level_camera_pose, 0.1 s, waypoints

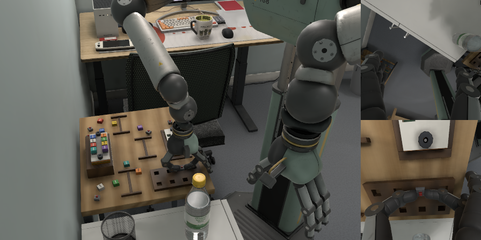R 11 799 804, 0 100 0, 97 0 24, 10, tips 0 -15 128, 23 84 142, 0 13 130, -23 84 142. L 200 535 458, 0 100 0, -65 0 76, 126, tips 0 76 145, 23 -74 147, 0 -74 147, -23 -74 147. Camera 1629, 0 60 80, 100 -1 0
R503700451500600500597500524010t500500500i500500500m500500500r500500500 L550634364500600500435500576126t500500500i500500500m500500500r500500500

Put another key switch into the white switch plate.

R503693459500600500597500523000t500502499i500498501m500496498r500498501 L550634365500600500434500575126
